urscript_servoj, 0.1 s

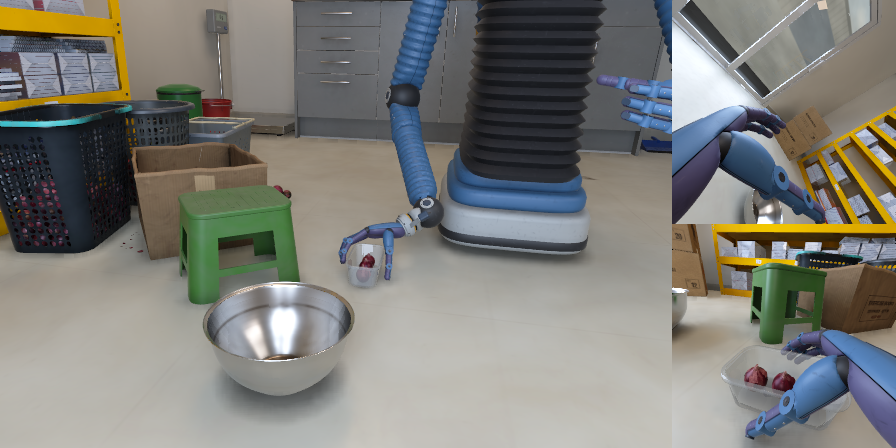R joints 6 15 -20 78 118 68 -20, 510 -399 32, 65 -25 -72, -10 -97 24, 109, tips 15 -20 141, 23 104 142, 6 105 142, -10 106 137. L joints 43 16 -27 80 115 -29 11, 865 2 516, 3 -99 17, -100 -1 10, 116, tips 15 27 139, 23 -111 142, 6 -111 142, -11 -111 137. Torso joints 109. Camera 1627 -239 551, -92 -20 -34, -22 98 1
servoj([0.0966, 0.2644, -0.3568, 1.3566, 2.0581, 1.1840, -0.3456]) # right
rq_move(15) # right
set_thumb([0.015, -0.020, 0.141]) # right
set_index([0.023, 0.104, 0.142]) # right
set_middle([0.006, 0.105, 0.142]) # right
set_ring([-0.010, 0.106, 0.137]) # right
servoj([0.7424, 0.2831, -0.4730, 1.3931, 2.0108, -0.5058, 0.1991]) # left
rq_move(0) # left
set_thumb([0.015, 0.027, 0.139]) # left
set_index([0.023, -0.111, 0.142]) # left
set_middle([0.006, -0.111, 0.142]) # left
set_ring([-0.011, -0.111, 0.137]) # left
set_torso([0.109])

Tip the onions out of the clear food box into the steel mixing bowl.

rq_move(33) # right
set_thumb([0.015, -0.015, 0.141]) # right
set_index([0.023, 0.100, 0.142]) # right
set_middle([0.006, 0.100, 0.142]) # right
set_ring([-0.010, 0.101, 0.137]) # right
